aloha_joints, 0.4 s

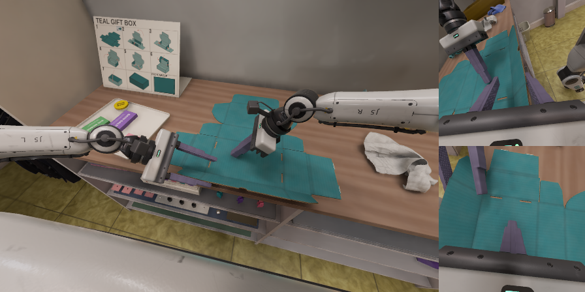R joints 96 26 -113 95 -71 41 -28, 467 25 19, 3 50 -86, 100 -4 1, 0. L joints 83 73 -111 127 -59 22 -81, 361 90 53, 16 -82 -54, -95 1 -31, 66. Torso joints 359. Base. Head 11 52. Camera 143 15 462, 61 12 -78, 20 -98 0
[1.447, 1.268, -1.934, 2.225, -1.023, 0.383, -1.417, 0.51, 1.683, 0.445, -1.978, 1.664, -1.245, 0.716, -0.493, 0.00, 0.359, 0.000, 0.000, 0.000, 0.200, 0.902]

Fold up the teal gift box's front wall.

[1.447, 1.267, -1.931, 2.221, -1.021, 0.388, -1.416, 0.00, 1.674, 0.440, -1.982, 1.658, -1.245, 0.718, -0.498, 0.00, 0.359, 0.000, 0.000, 0.000, 0.203, 0.899]
